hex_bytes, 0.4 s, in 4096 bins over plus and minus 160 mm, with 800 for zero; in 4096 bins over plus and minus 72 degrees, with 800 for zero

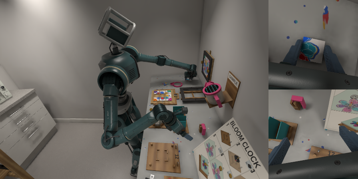R 170 590 487, 56 82 14, 25 0 -97, 110. L 469 727 1256, 6 82 57, 99 0 -11, 49. Base. Camera 751, -9 52 85, 99 16 0

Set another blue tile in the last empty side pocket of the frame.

800800800800800800000944800635800800800932800800800
